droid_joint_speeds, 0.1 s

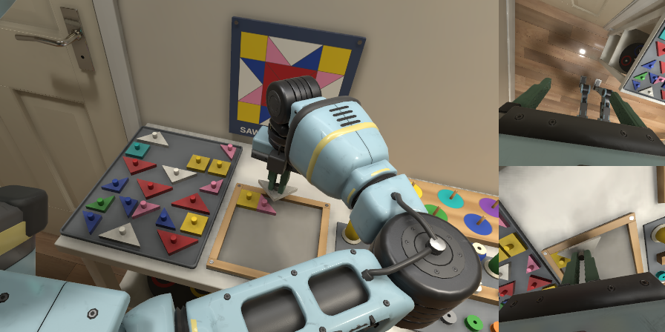R joints 124 67 -88 101 91 -92 49, 505 -403 66, 0 1 -100, -27 -96 -1, 10. L joints 146 50 -82 115 115 -106 70, 421 222 241, 0 0 -100, 0 -100 0, 110. Torso joints 323. Camera 29 -382 579, 71 6 -70, 14 -99 6

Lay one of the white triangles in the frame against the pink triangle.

[-0.04, 0.14, 0.00, 0.08, -0.02, 0.04, -0.07, 1.00, 0.00, 0.00, 0.00, 0.00, 0.00, 0.00, 0.00, 0.00, -0.001]
